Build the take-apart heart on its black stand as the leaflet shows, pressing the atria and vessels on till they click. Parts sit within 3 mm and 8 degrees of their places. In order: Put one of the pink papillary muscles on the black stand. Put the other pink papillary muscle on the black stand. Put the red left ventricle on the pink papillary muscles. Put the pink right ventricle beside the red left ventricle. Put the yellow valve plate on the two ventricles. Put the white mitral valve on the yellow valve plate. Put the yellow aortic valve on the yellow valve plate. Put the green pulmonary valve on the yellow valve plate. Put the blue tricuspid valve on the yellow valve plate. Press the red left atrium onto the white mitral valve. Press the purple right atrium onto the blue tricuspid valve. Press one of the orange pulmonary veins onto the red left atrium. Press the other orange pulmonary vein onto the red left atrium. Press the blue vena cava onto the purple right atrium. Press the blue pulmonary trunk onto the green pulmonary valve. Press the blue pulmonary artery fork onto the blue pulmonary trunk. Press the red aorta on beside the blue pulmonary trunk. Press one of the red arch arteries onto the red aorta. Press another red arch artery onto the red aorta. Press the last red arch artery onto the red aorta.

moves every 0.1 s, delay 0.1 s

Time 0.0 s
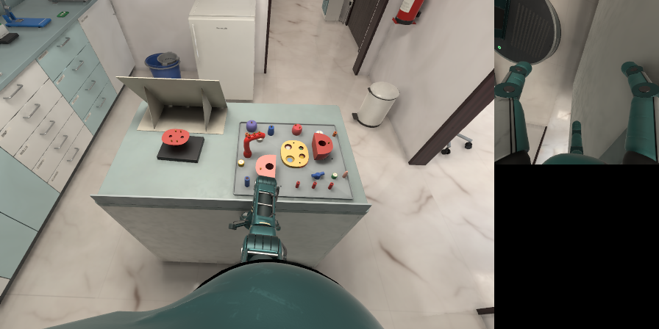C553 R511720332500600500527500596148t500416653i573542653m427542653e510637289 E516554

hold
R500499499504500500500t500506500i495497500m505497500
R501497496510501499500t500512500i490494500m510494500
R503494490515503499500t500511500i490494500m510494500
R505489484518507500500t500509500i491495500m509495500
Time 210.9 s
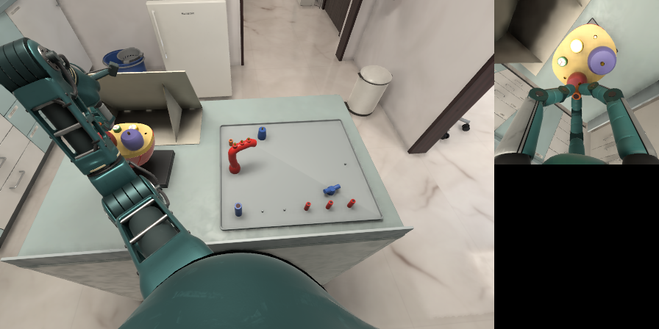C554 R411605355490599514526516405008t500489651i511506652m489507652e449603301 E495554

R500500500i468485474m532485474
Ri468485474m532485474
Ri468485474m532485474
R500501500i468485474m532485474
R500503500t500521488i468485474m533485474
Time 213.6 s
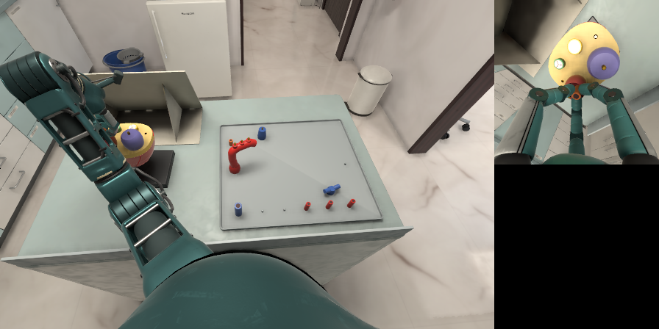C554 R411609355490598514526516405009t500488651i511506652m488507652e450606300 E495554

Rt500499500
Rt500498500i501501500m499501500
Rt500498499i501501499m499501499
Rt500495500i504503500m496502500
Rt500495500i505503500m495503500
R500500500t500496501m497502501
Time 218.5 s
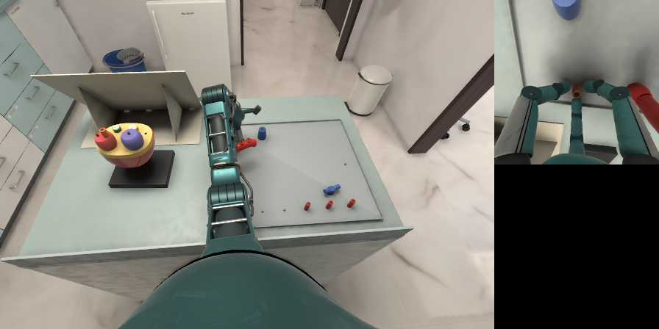C554 R487655388500600499471499404025t500479652i518511652m482510653e491619310 E495554

Rt500502500i498499500m503498499
Rt500504500i496498500m505497499
Rt500504500m505497500
Rt500504500i496498500m504498500
Rt500504500i496498500m504498500
Rt500504500i496498500m504498500
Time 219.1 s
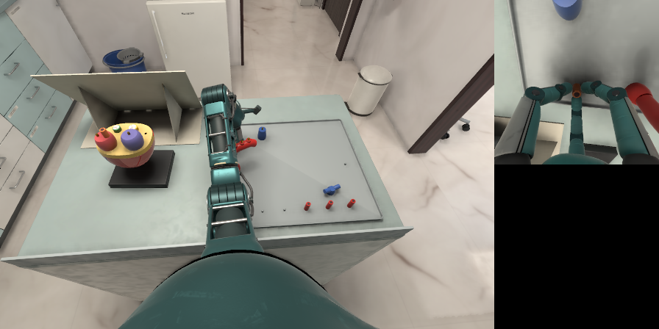C554 R487655388500600500471500404016t500484652i515508652m487507652e491619310 E495554

Rt500502500i498499500m504498500
Rt500508496i488493493m511493493
Rt500518490i477487484m523487483
Rt500522486i473484479m526485478
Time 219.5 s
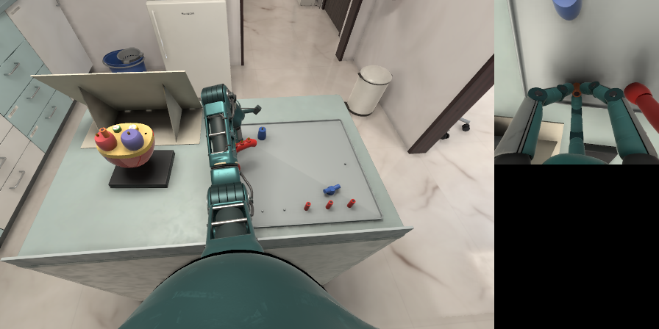C554 R487655388500600500471500404010t500486652i512507652m490506652e491619310 E495554

Rt500521487i474485480m525486480
Rt500520488i474485481m524486481
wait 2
R500495500
R500491500
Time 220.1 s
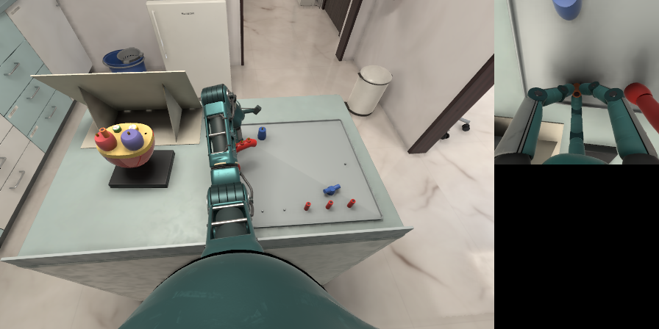C554 R487655388500600500471500404008t500487651i512507652m491505651e491619310 E495554

R500487500
R500487500
R500490500
hold
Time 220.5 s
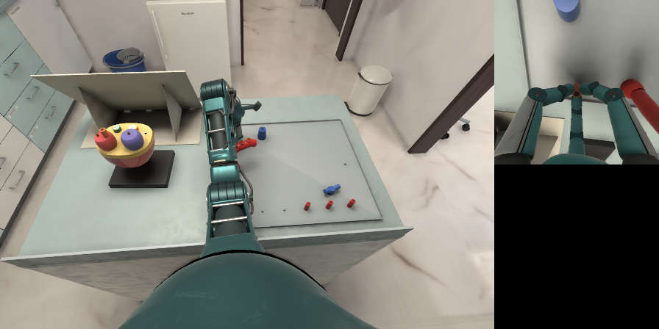C554 R487651388500600500471500404008t500487651i512507652m491505651e491618311 E495554

hold
hold
R500498500
R500492500e499492500
R500484500e500484500
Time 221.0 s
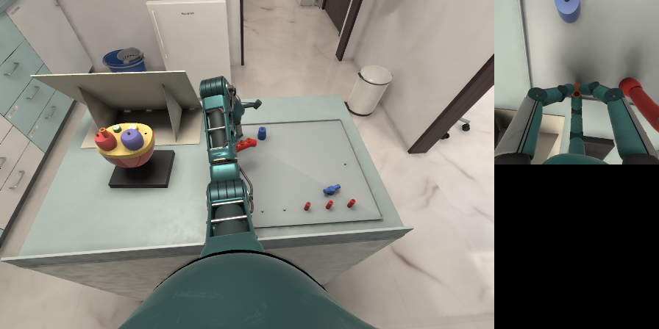C554 R487650388500600500471500404008t500487651i512507652m491505651e491618311 E495554

R500477500e499478500
R500473500e499476501
R500474500e499476501
R500477500e500478500
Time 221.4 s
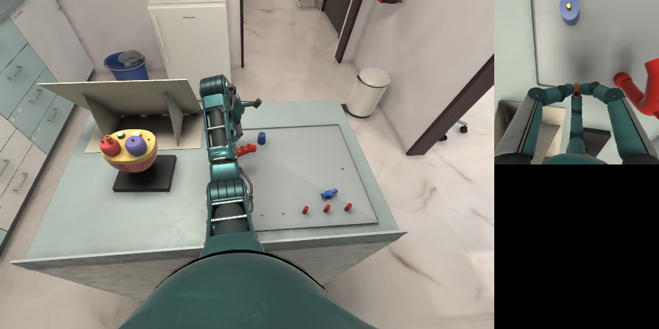C554 R487648388500600500471500404008t500487651i512507652m491505651e491617311 E495554

R500479500e500479500
R500480500e500479500
R500479500e500479500
R500482499e500480499
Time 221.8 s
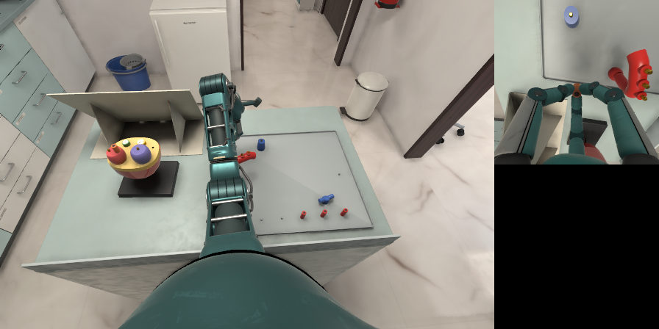C554 R487648388500600500471500404008t500487651i512507652m491505651e491617312 E495554

R500487500e500483498
hold
R500500500
Ri475484481m524486482
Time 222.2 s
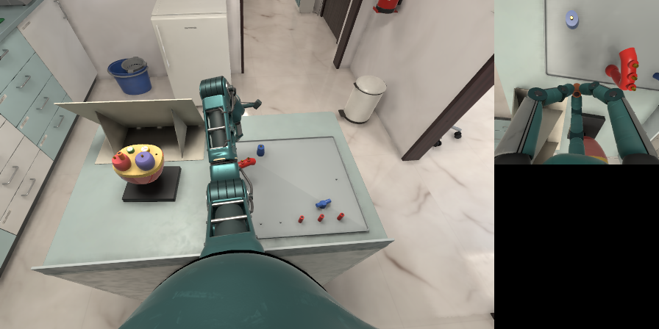C554 R487650388500600500471500404008t500487651i512507652m491505651e491618311 E495554

Ri475484481
Ri475484481
R500496500i475484481
R499488500i475484481
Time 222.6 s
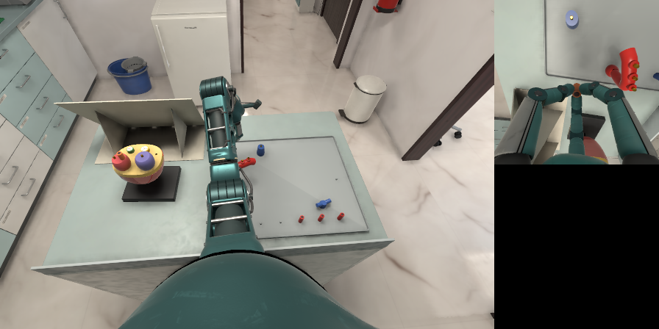C554 R487650388500600499471499404008t500487651i512507652m491505651e491618311 E495554

R498479500i475484481
R496471500i475484481
R492464499i475484481
R485458498500501499500i475484481
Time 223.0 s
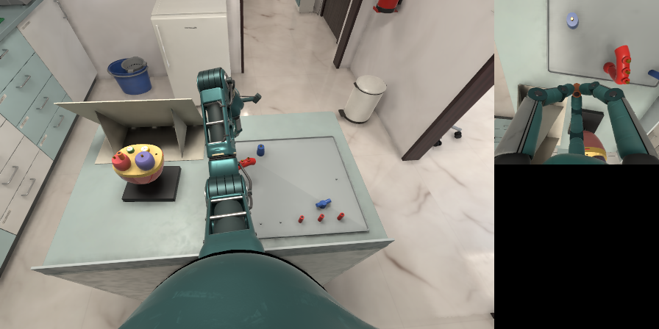C554 R486642388500600500471500404008t500487651i512507652m491505651e490615313 E495554

R476454498500502499500i475484481
R465454496500503499500i475484481
R457458494500503500500i475484481
R450465491500503500500i475483481
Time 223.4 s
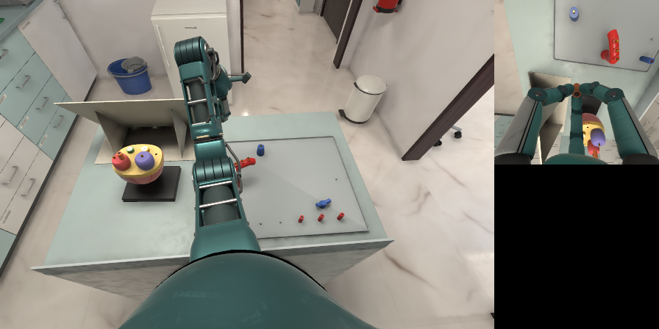C554 R477624387501600500468500405008t500487651i512507652m491505651e483605318 E495554

R445472488499504499500i475483481
R442480484499505499500i475483481
R442486482500505499500i475483481
R442492479500504500500i475483481
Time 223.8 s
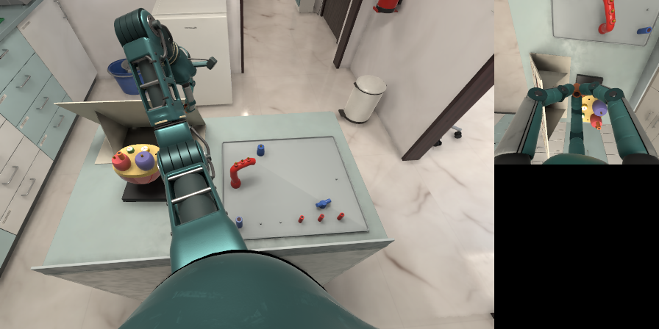C554 R455611382502600500463500407008t500487651i512507652m491505651e468595318 E495554

R442497476500504500500i475483481
R444502473500504500500i475483481
R445507471501504500500i475483481
R448511470501504500500t501520488i475483481
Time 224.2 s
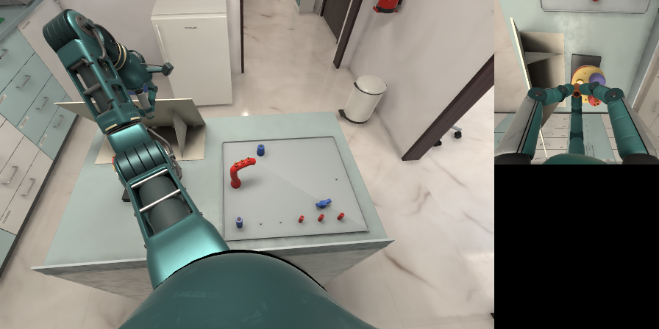C554 R431610372502600500457501410008t500487651i512507652m491505651e453590312 E495554

R451516469500504499500i475483481
R459520471500504499500i475483481
R468524476500503500500i475483481
R480527484i475483481
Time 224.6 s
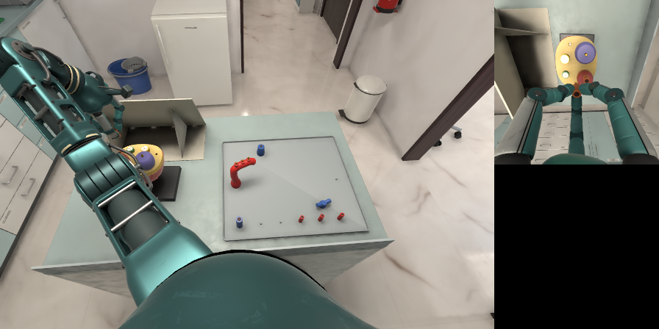C554 R410616359503600501452502412008t500487651i512507652m491505651e442589303 E495554

R489526492500501500500i475483481
R496521497i475483481m523486483
R500515500i475483481
R501507500500500501500i475483481
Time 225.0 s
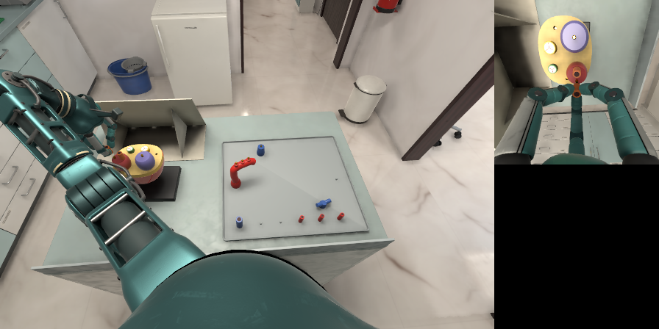C554 R404626355504600501450502413008t500487651i512507652m491505651e440593298 E495554

Ri475483481
R500500500i475483481
Ri476483481
Ri476483481
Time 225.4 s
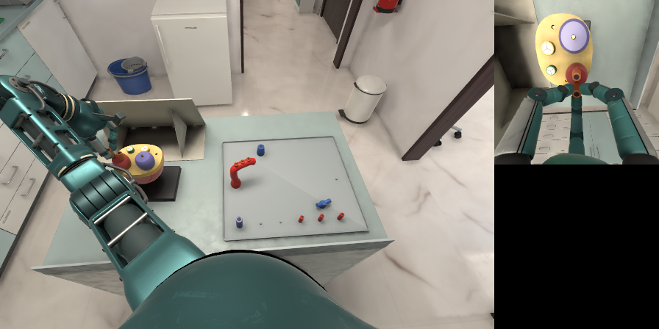C554 R404628355503600501450502413008t500487651i512507652m491505651e441594298 E495554

Ri476483481
R500502500i476483481
R500504500i476483481
R501505500i476483481
R500504500i476483481
R500503500i476482481
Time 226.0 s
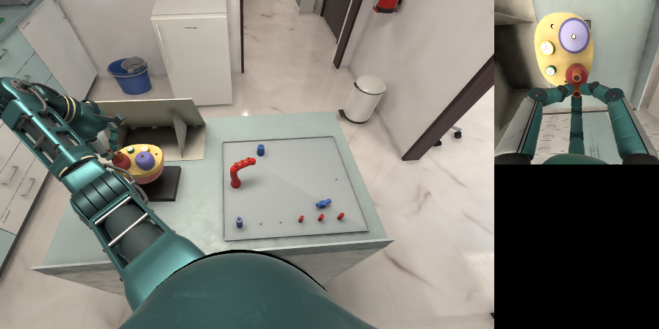C554 R404630355503600501450502413008t500487651i512507652m491505651e441595298 E495554

R500503500i476482481
Ri476482481
Ri476482481
Ri476482481
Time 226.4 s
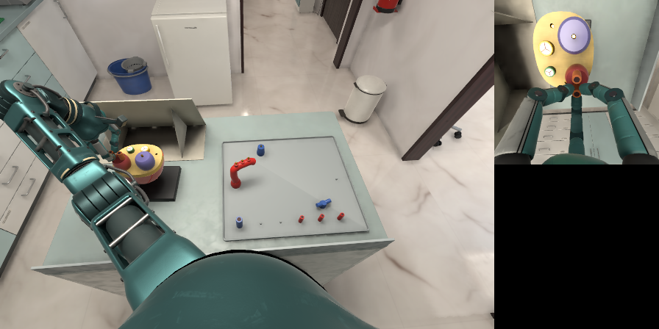C554 R404631355503600501450502413008t500487651i512507652m491505651e441595298 E495554

Ri476482481
R500500500i476482481
R500502500i476482481
R500504500t501521487i476482481
R500505500t501521487i476482481
R500504500t501521487i476482481
R500504500t501523486i473481478m526485480
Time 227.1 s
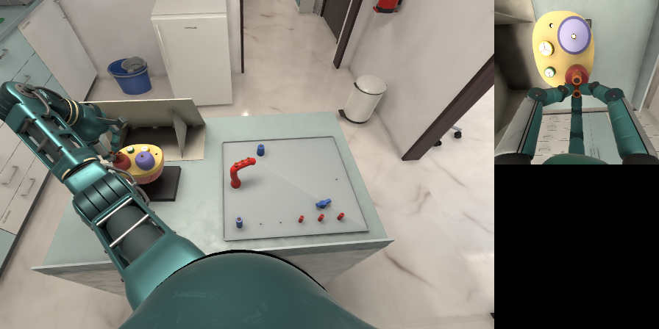C554 R404632355503600501450502413008t500487651i512507652m491505651e441596298 E495554

Rt501524484i472480476m527484478
Rt501524484i472480476
Rt501524484i472480476
Rt501524485i472480477
R500501500t501524485i472480477
R500500500t501515492i482487488m517490489
Rt500503499i497498499m503498499
Rt500499500i501500500m499500500
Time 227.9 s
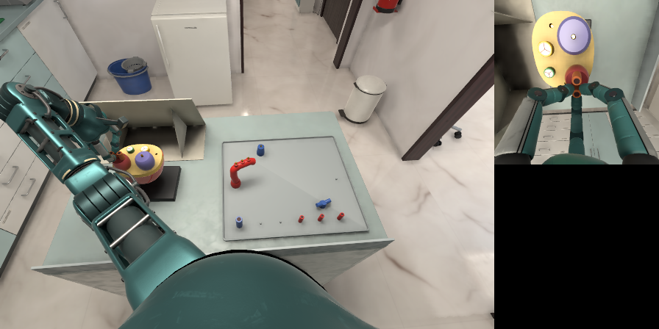C554 R404632355503600501450502413008t500487651i512507651m491505651e441596298 E495554

Rt500499500m499501500
Rt500499499i501501499m499501499
Rt500498499i502501499m498501499
Rt500495500i504502500m494504500
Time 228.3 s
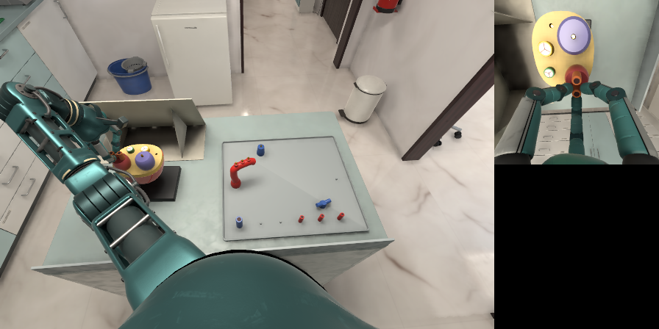C554 R404632355503600501450502413013t500484651i514508652m488507651e441596298 E495554

Rt500494501i505503501m493504501
Rt500497501i503502501m495503501
Rt500499501
hold
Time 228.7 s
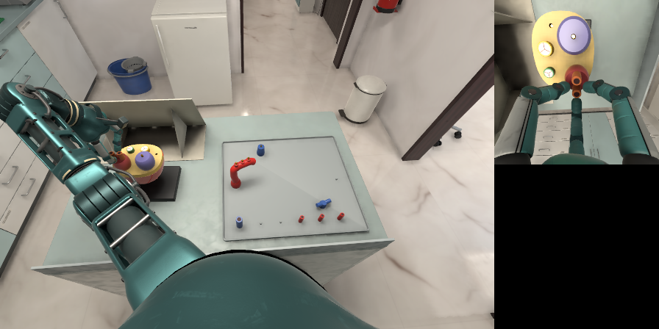C554 R404632355503600501450502413025t500479652i518510652m482510652e441596298 E495554

hold
R500492500
R501484500t500497500i503501500m497502500
R507476501
R516474504501501501500
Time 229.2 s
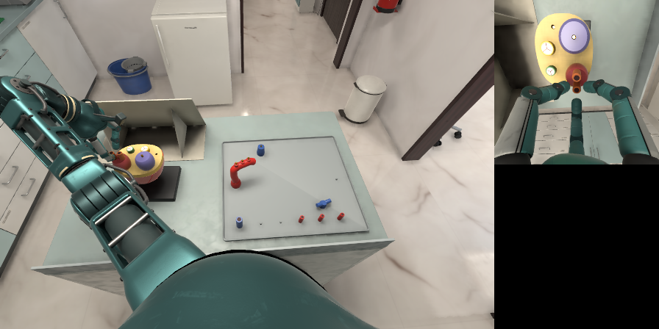C554 R405628355503600501450502413028t500478653i519511652m481511652e441595298 E495554

R533481508503502502500
R548492511504502503500
R559501510505502504500
R563507507506503504500
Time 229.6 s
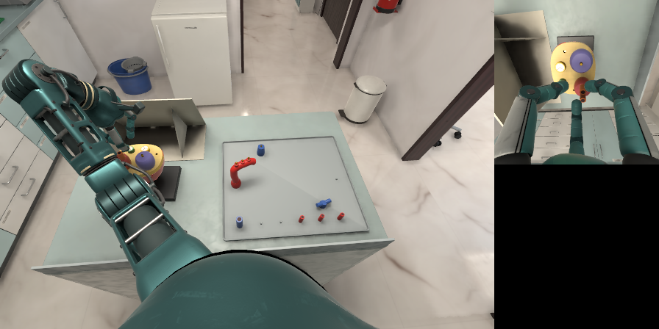C554 R420621358499600506448504414031t500476653i521512652m479512652e447600301 E495554

R564513501505503502500
R564516496504503501500
R562518491503503500500
R560520486502503500500
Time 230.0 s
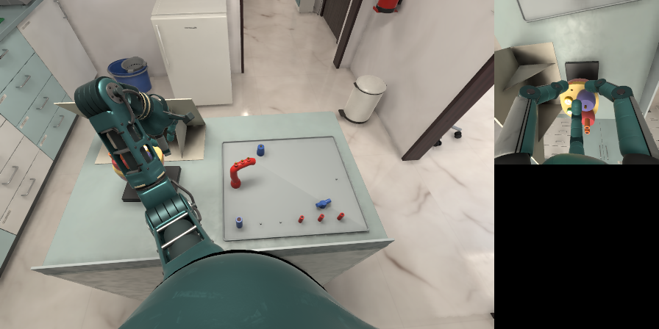C554 R446627359495599513445508417031t500476653i521512652m479512652e462617300 E495554

R558523481501503499500
R556525476500503499500
R552527471499503498500
R548529468498503498500
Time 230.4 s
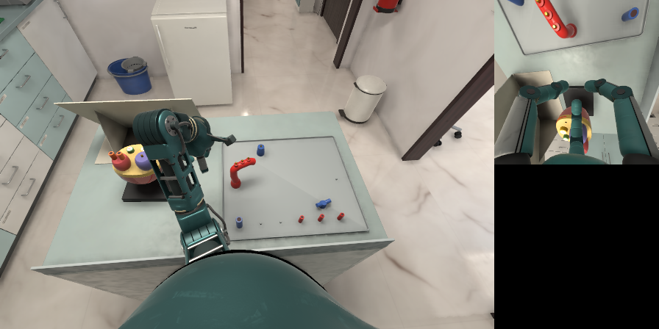C554 R470636350496599515441510420031t500476653i521512652m479512652e478632292 E495554

R543532463496503498500
R538533460493502498500
R531533461492502498500
R524533464492502498500
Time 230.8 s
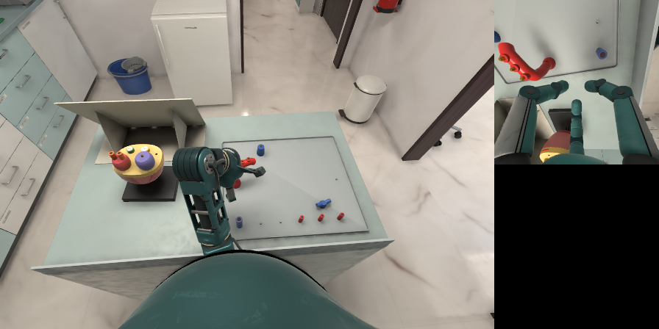C554 R488650334499600509438506421031t500476653i521512652m479512652e490642277 E495554

R517532471494501499500
R512530479495501499500
R506526488
R503521494
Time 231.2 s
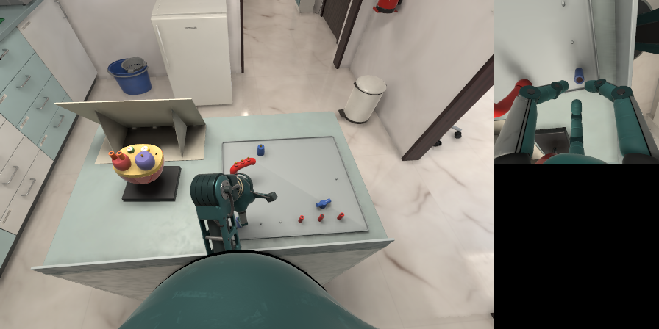C554 R495661324500600501437501422031t500476653i521512652m479512652e496647262 E495554

R501512498
hold
hold
hold
R500504501
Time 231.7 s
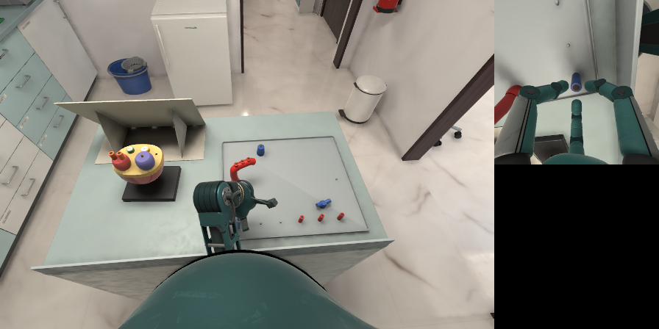C554 R495667322501600500437500422031t500476653i521512652m479512652e498648257 E495554

R500510501
R500514500
R500515500500500501500
R500513500
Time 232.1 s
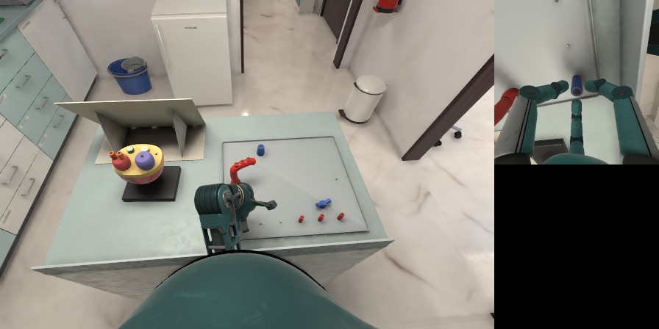C554 R495671322500600500437500422031t500476653i521512652m479512652e498648255 E495554

R500511500
R500506500
hold
hold
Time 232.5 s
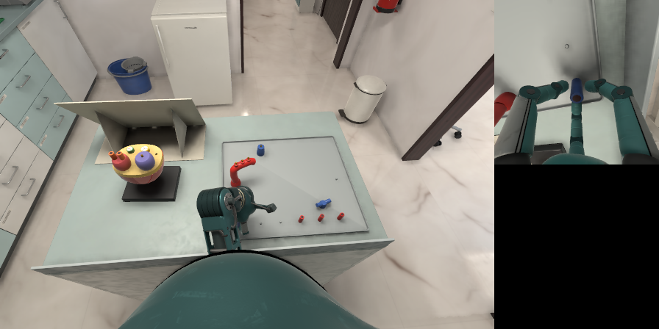C554 R495675322500600500437500422031t500476653i521512652m479512652e499649252 E495554

Rt500503500i498499500m502499500
Rt500505500i496498500m504498500
Rt500505500
Rt500505500i496498500m504498500
Rt500505500i496498500m504498500
